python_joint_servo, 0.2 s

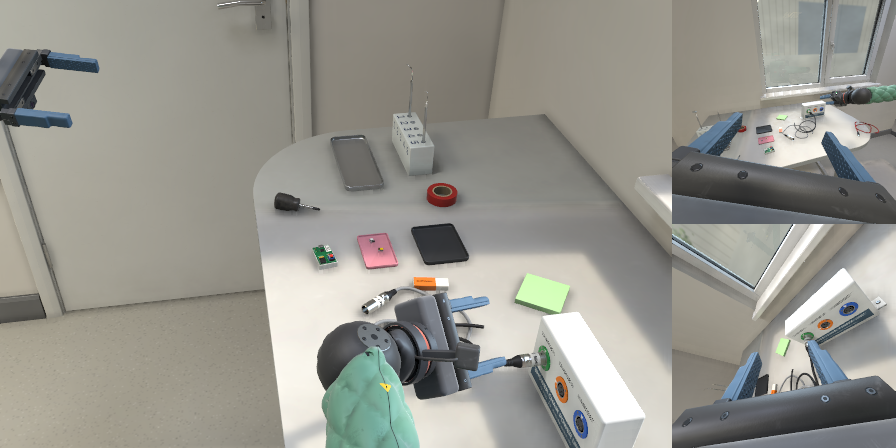R joints -30 88 29 128 20 -63 -57, 705 -593 994, 87 -38 -33, -50 -57 -65, 65. L joints 44 22 -13 127 -108 68 -17, 688 58 1166, 43 -90 -7, -88 -40 -27, 110. Torso joints 528. Camera 84 -756 1610, 69 42 -59, 52 -85 0
right.servo_j([-0.520, 1.538, 0.514, 2.238, 0.349, -1.097, -1.000])
right.gripper.move(0.065)
left.servo_j([0.775, 0.377, -0.221, 2.219, -1.876, 1.186, -0.297])
left.gripper.move(0.110)
torso.move(0.528)

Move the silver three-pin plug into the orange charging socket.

right.servo_j([-0.608, 1.628, 0.475, 2.181, 0.297, -1.052, -0.800])
right.gripper.move(0.056)
left.servo_j([0.772, 0.377, -0.221, 2.220, -1.876, 1.184, -0.299])
torso.move(0.529)
